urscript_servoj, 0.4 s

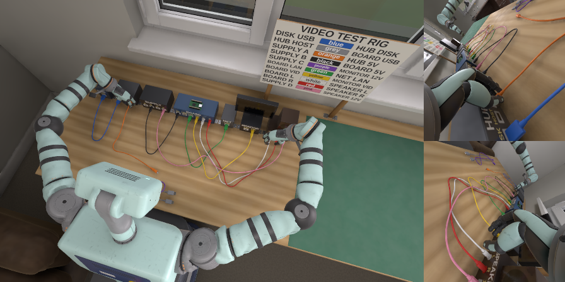R joints 99 84 -78 67 -73 100 60, 597 -384 863, 6 0 -100, -1 100 0, 20, tips 13 23 104, 20 56 105, 6 56 106. L joints 98 67 -82 58 -71 94 62, 640 299 795, 0 0 -100, 8 100 0, 5, tips 13 -31 104, 20 -48 106, 4 -49 106. Torso joints 91. Base. Camera 175 -255 1792, 36 11 -93, 27 -96 -1
servoj([1.7262, 1.4676, -1.3624, 1.1700, -1.2661, 1.7434, 1.0500]) # right
rq_move(192) # right
set_thumb([0.013, 0.023, 0.104]) # right
set_index([0.020, 0.056, 0.105]) # right
set_middle([0.006, 0.056, 0.106]) # right
servoj([1.7115, 1.1711, -1.4251, 1.0100, -1.2404, 1.6480, 1.0887]) # left
rq_move(240) # left
set_thumb([0.013, -0.031, 0.104]) # left
set_index([0.020, -0.048, 0.106]) # left
set_middle([0.004, -0.049, 0.106]) # left
set_torso([0.091])
set_base([0.000, 0.000, 0.0000])

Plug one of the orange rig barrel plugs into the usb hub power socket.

servoj([1.7262, 1.4637, -1.3633, 1.1641, -1.2668, 1.7454, 1.0473]) # right
set_middle([0.006, 0.056, 0.105]) # right
servoj([1.7125, 1.1540, -1.4248, 0.9896, -1.2435, 1.6413, 1.0894]) # left
rq_move(255) # left
set_thumb([0.014, -0.051, 0.096]) # left
set_index([0.018, -0.037, 0.101]) # left
set_middle([0.004, -0.038, 0.100]) # left
set_base([0.000, 0.000, 0.0001])
